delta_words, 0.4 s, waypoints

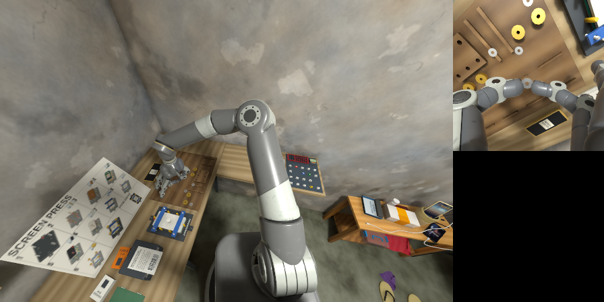R -271 727 434, -5 100 -3, -78 -6 -63, 10, tips 0 -19 158, 30 100 174, 0 14 160, -30 100 174. Base. Camera 830, 0 74 67, 100 0 0

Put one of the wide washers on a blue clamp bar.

R left 42 down 10 near 95 tipnear 1 close 10t500503499i500500500m500495497r500500500 B500500500
